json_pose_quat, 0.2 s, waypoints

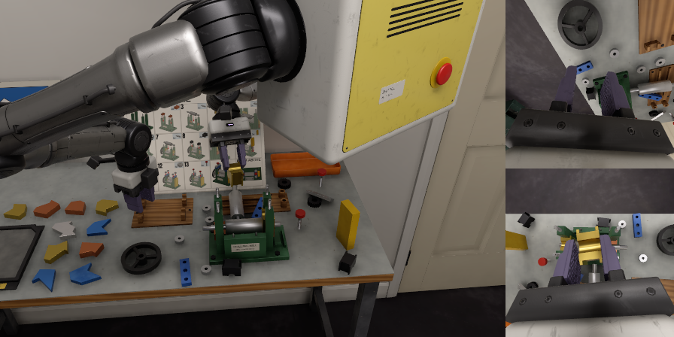R 294 60 252, -66 28 -70, 37 93 2, 29. L 372 272 189, 0 0 -100, 48 -88 0, 35. Base. Camera -422 521 830, 66 -48 -57, -59 -81 -1
{"right": {"position": [0.294, 0.060, 0.252], "rotation": [0.378, -0.167, -0.907, -0.083], "gripper": 0.029}, "left": {"position": [0.372, 0.272, 0.189], "rotation": [0.000, -0.969, -0.248, 0.001], "gripper": 0.035}, "base": [0.000, 0.000, 0.000]}

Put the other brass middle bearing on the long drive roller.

{"right": {"position": [0.305, 0.099, 0.234], "rotation": [0.410, -0.239, -0.873, -0.109], "gripper": 0.000}}
